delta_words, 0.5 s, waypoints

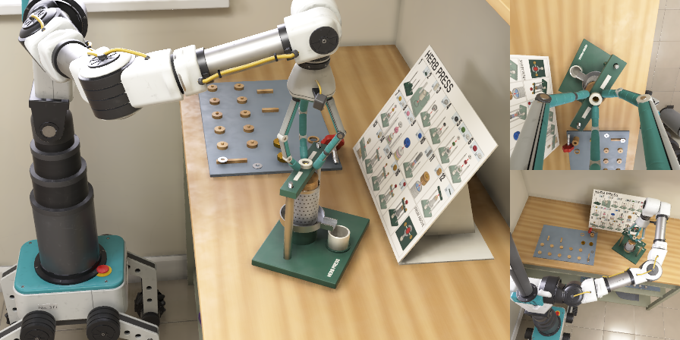R 110 832 1295, 0 100 0, -92 0 39, 28, tips 0 -19 199, 18 11 199, -18 11 199. Base. Camera 1025, 1 55 83, 100 -2 0

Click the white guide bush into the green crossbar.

R left 2 up 16 away 1 close 12t500502499i496496499m504498499 B500500500
